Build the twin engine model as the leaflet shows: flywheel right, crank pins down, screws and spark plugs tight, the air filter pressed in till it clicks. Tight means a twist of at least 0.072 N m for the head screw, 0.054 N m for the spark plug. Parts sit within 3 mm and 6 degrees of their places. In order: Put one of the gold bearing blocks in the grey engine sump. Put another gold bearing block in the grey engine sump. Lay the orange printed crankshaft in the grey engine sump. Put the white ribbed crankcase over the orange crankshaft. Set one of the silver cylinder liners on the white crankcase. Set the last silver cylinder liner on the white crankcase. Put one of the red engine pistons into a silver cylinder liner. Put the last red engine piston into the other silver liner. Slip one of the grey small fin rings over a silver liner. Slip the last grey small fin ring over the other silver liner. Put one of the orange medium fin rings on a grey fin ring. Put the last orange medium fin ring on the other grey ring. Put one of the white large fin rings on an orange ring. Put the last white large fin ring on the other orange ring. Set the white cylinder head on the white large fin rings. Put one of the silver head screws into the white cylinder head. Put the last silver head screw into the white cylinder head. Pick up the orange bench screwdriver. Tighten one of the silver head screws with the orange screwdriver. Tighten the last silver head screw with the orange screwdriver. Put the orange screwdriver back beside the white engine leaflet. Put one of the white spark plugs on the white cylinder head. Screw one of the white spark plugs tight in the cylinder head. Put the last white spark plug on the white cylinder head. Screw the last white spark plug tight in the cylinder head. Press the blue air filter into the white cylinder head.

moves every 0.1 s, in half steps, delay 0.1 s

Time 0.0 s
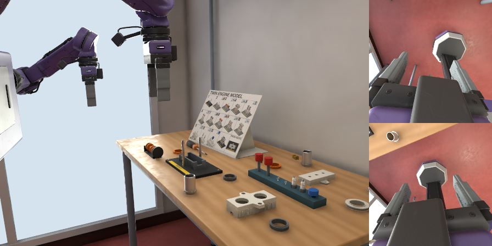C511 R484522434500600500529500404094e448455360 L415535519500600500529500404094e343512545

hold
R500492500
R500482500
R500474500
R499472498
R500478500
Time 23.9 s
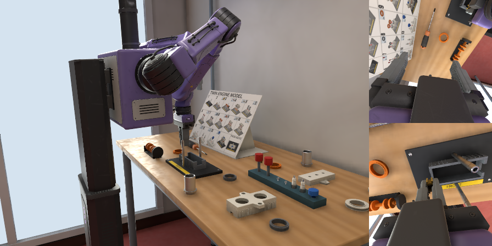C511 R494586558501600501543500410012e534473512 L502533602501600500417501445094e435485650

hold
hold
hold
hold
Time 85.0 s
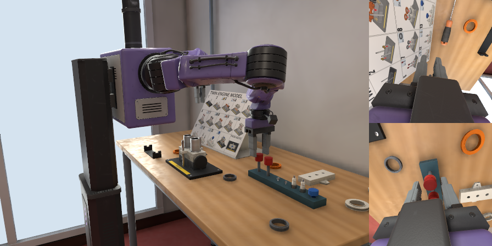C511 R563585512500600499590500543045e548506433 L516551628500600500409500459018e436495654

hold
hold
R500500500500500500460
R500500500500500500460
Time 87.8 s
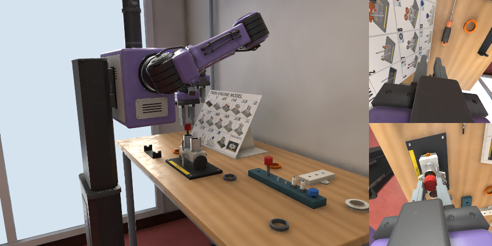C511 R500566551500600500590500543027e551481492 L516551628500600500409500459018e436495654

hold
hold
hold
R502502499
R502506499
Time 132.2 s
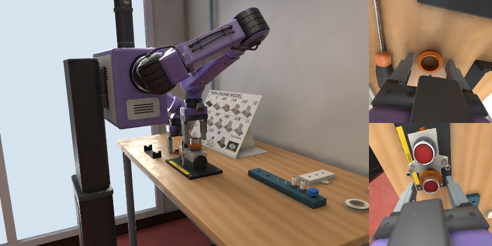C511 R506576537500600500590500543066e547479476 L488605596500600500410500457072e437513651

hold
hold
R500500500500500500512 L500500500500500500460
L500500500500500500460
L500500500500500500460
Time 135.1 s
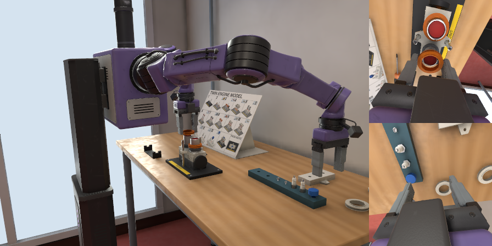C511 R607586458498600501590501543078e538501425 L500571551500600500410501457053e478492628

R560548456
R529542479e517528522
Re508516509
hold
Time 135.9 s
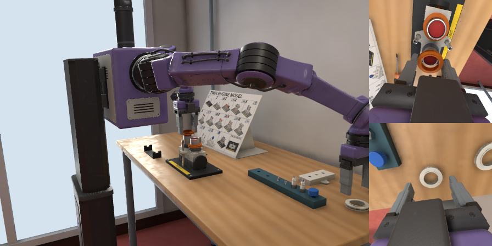C511 R617594451500600500590500543078e543505431 L500571551500600500410500457053e478492628

L500506500
L498510501
L499512503
L499512503
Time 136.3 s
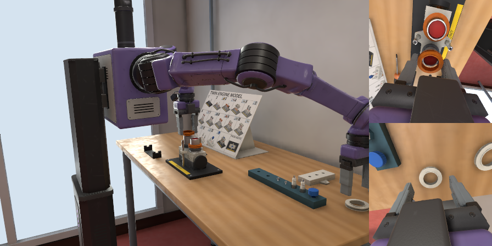C511 R617594451500600500590500543078e543505431 L500573551500600500410500457053e478492628

L498514501
L500514500
L500516500
L500514500
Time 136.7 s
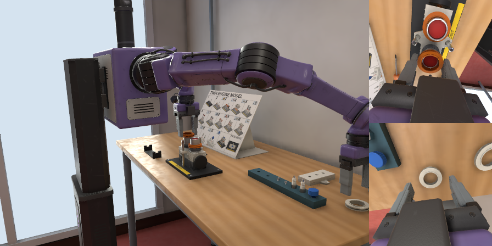C511 R617594451500600500590500543078e543505431 L499575551500600500410500457053e478493628

L500512500
L500512500
L500514500
L500514500
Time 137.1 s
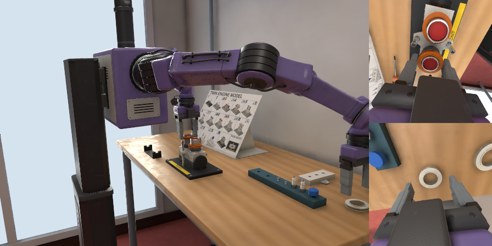C511 R617594451500600500590500543078e543505431 L500577551500600500410500457053e479495627

L498514501
L500514500e503514498
L500514500e503516498
L500514500
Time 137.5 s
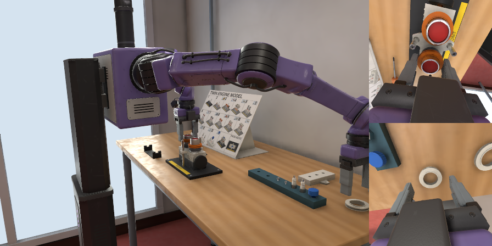C511 R617594451500600500590500543078e543505431 L500580551500600500410500457053e480497627

L498512501
L498512501
L500508500
hold
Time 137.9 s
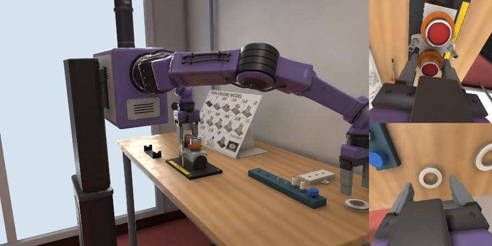C511 R617594451500600500590500543078e543505431 L499581551500600500410500457053e480498627

hold
hold
L500500500
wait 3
R501512495 L500500500500500500513
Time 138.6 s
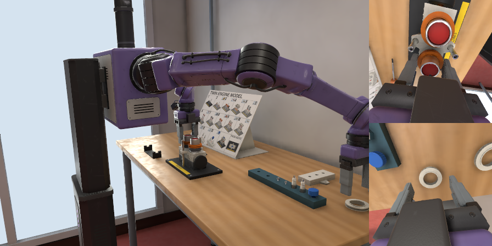C511 R617594451500600500590500543078e543505431 L500581551500600500410500457053e480498627

R502526492
R504544491
R503552494 L500498500
R502548496 L500488500
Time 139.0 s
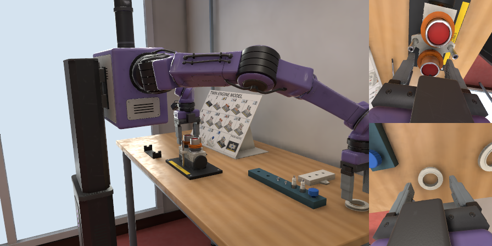C511 R618601450500600500590500543078e544508433 L500581551500600500410500457066e480498627

R499536498 L500478500
R499520498 L500470500
L498472501
L498480501
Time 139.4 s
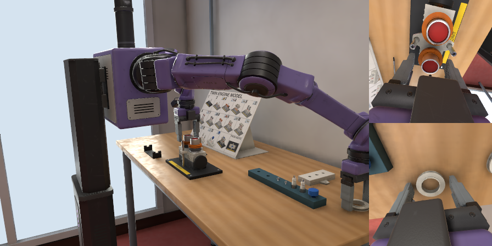C511 R618605449500600500590500543078e545510435 L500577551501600500410500457066e479494627

L498490501
hold
hold
hold
R500500500500500500460
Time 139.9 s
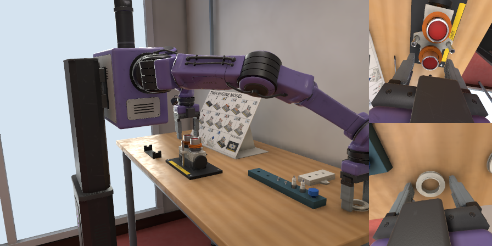C511 R618605449500600500590500543078e545510435 L499576551500600500410500457066e479494628

R500500500500500500460
R500500500500500500460
R500500500500500500490
R498486501500500500490 L500490504
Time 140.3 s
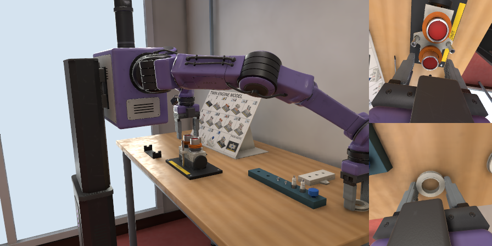C511 R618605449500600500590500543058e545510435 L499576551500600500410500457066e479494628

R498460501500500500490 L500470512e485490511
R486428512 L497458539e458482536
R468396528 L493458580e422488565
R439392551 L488468620e388498585
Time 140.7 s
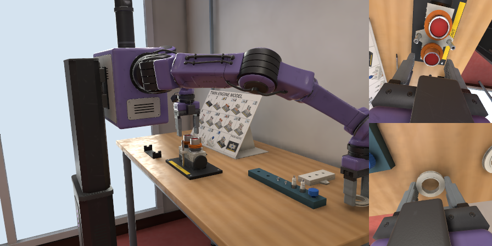C511 R617598450500600500590500543058e542505430 L500571554500600500410500457066e473491633

R412408576 L488476643e364510589
R392436592 L485484651e354520579
R381460603 L488486652e349526566
R378474605 L488486652e352530548
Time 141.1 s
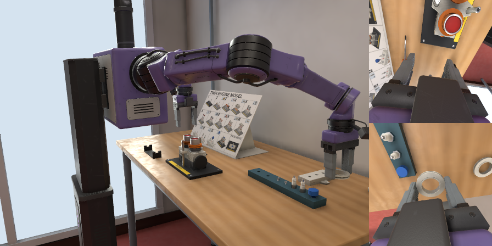C511 R600582465501600500590499543058e534500420 L498567581501600499410500457066e449494647

R373480605e483504482 L488486652e359532532
R372482606 L487488646
R373480608 L488488636
R374482607 L490490614
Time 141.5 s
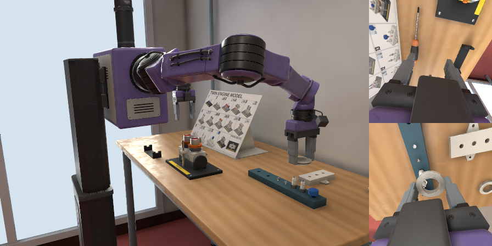C511 R582579480501600500590499543058e532500417 L496565602501600499410500457066e426499652

R374482607 L492492587
R373482605 L495496556
R373482605e538458559 L498498529
R373480605e544454576
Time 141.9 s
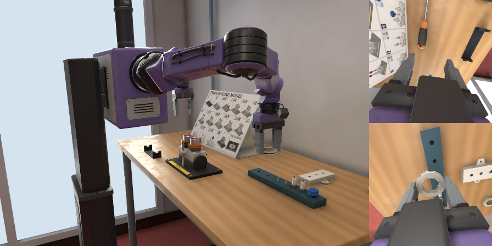C511 R559575500501600499590499543058e536494424 L495563617500600499410500457066e418501651

R373482608e548448595
R373482608e546444612
R373482608e540444627
R372482606e531446639
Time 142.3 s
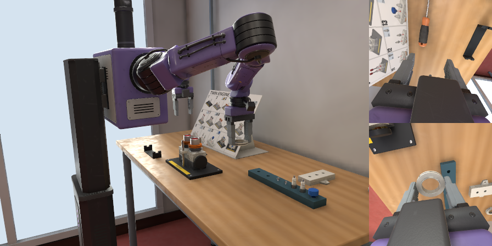C511 R541573516501600499590500543058e544485442 L495563617500600500410500457066e418501651

R370480607e521450649
R370482607e507454657
R370482607e493460661
R375484604e481470656
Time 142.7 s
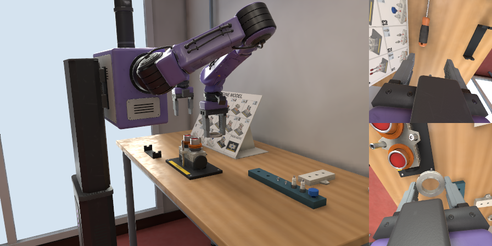C511 R517569536501600499590499543058e546476468 L495564617500600500410500457066e419501651

R381488598e471480646
R404502578e473492617
R437522550e482508582
R469530522
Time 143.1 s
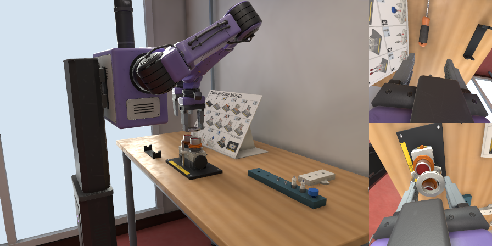C511 R501569550501600499590500543058e542473489 L495564617500600500410500457066e419501651

R489522509
hold
hold
hold
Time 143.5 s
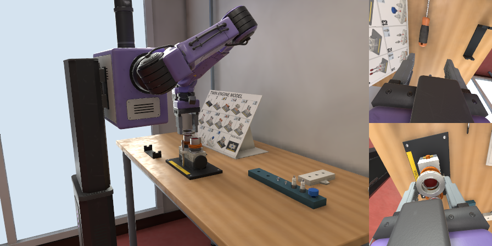C511 R500571551500600500590500543058e542475492 L495563617500600500410500457066e418501651

hold
hold
R501504497
R501508497
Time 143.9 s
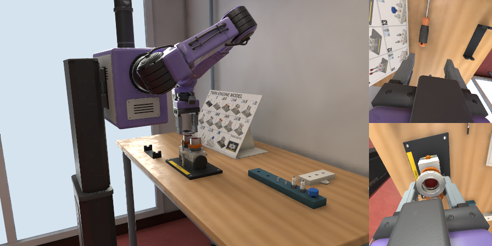C511 R499571551500600500590500543058e542475492 L495564617500600500410500457066e418501651

R501512497
R499512498
R499514498
R500514500
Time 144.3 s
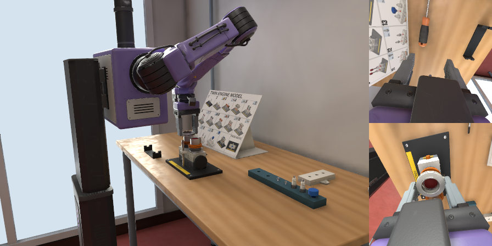C511 R500573551500600500590500543058e542475492 L495563617500600500410500457066e418501651

R500516500
R500518500
R500514500
R500514500
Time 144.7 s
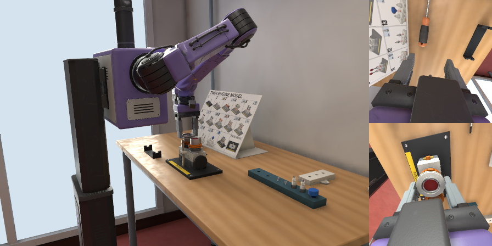C511 R500576551500600500590500543058e542477494 L495564617500600500410500457066e418501651

R500512500
R500512500
R500510500
hold
